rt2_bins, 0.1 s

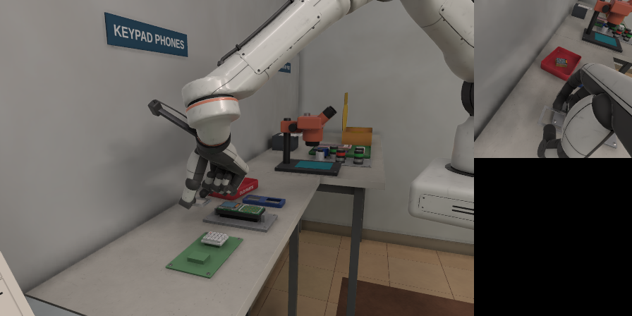R 574 413 815, 35 11 -93, 28 -96 -1, 19, tips 24 38 155, 24 94 156, 9 63 90, -14 59 80, -31 58 73. Base. Camera 53 887 1070, 63 -75 -21, -77 -64 -2

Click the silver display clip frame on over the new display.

0 121 114 128 128 128 128 246 128 128 128 128 128 128 128 128 128 128 128 128 128 128 128 128 128 128
